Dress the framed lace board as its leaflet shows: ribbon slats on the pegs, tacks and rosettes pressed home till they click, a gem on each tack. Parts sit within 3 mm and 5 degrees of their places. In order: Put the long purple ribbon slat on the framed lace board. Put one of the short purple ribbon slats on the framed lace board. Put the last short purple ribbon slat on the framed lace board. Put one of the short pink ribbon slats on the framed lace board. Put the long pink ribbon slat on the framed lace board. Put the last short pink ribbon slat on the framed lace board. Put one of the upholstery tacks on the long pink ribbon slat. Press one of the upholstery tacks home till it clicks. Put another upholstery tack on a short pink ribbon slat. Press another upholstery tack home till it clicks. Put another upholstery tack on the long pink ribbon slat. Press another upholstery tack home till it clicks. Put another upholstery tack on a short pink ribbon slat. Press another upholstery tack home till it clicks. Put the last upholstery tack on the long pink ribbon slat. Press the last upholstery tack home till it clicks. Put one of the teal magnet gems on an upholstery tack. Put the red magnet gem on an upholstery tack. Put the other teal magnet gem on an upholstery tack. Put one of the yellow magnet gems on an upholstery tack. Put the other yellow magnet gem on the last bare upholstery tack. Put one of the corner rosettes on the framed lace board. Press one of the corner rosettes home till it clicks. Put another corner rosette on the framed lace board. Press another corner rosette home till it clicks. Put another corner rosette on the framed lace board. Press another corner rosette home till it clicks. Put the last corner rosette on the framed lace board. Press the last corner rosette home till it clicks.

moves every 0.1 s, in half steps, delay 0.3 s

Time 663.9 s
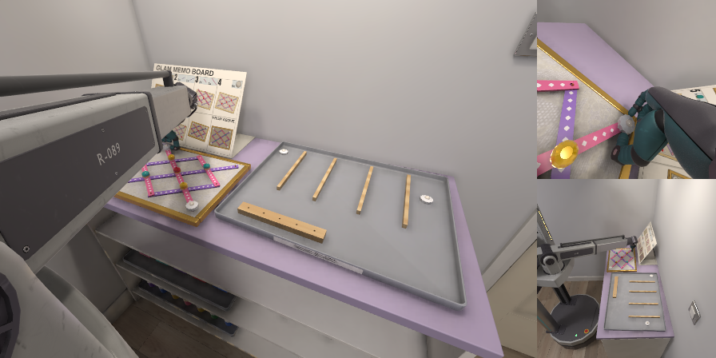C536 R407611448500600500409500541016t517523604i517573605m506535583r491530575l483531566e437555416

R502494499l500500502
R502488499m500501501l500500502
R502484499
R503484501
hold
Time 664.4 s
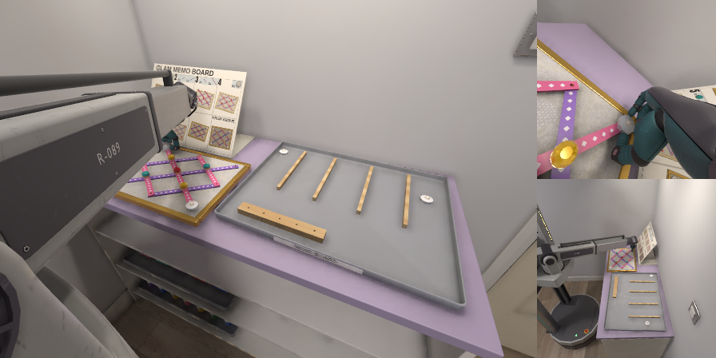C536 R407610448500600500409500541016t517523604i517573605m506536586r491532578l482532569e437554416

hold
Rt501501500i500499500
Rt501505500i500495500
Rt501508500i501492500
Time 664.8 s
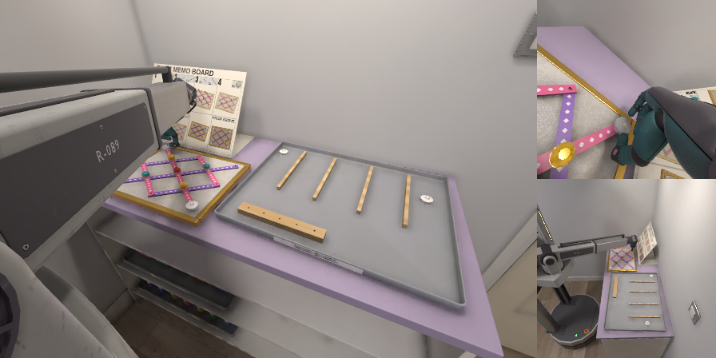C536 R407608448500600500409500541017t517523604i517573605m506537587r491532578l482532570e437552416

R500498500t500507500i500495500
Rt500504498i501496498m500499499r500499498l501500500
Rt500496500i500499500m501500500r500499500l500500501
Rt500498500i500496500
Rt500501501m500500501
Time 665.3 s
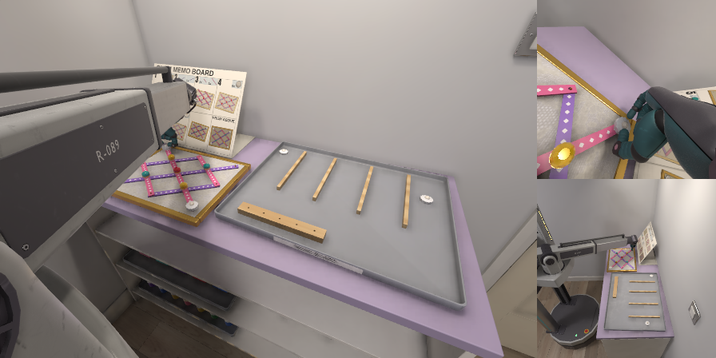C536 R406608448500600500409500541006t518530604i518566605m506537587r491532578l482532570e437552416

Ri500497500
R502500499t500504500r500500499
Rt500504498i501494497m500500499r500500498l501500500
Rt501511495i502489493m500499496r500499496l501500497
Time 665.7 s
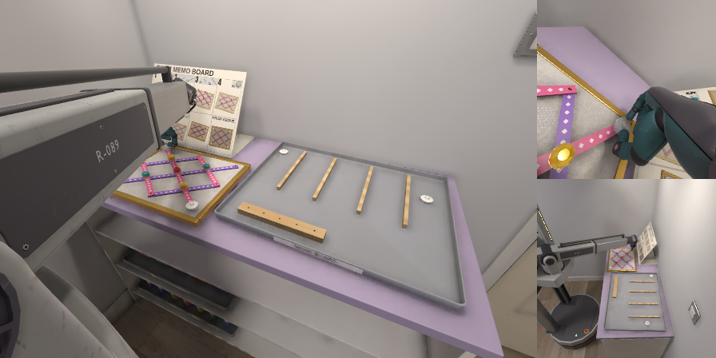C536 R406608448500600500409500541005t518529604i518563605m507536587r491531579l482532570e436552416

Rt500501500i500501500m500501500r500500499l500501501
Rm500501501
Rr500501501l500501502
Rm500500501
